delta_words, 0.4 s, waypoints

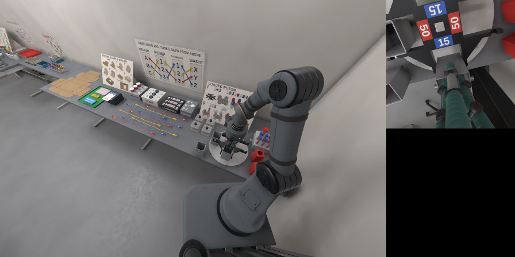R 223 694 395, 1 100 -1, 100 -1 8, 8. Base. Camera 1632, 0 79 61, 100 0 0

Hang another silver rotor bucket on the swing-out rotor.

R left 1 down 41 away 1 tipaway 0 close 8 B500500500
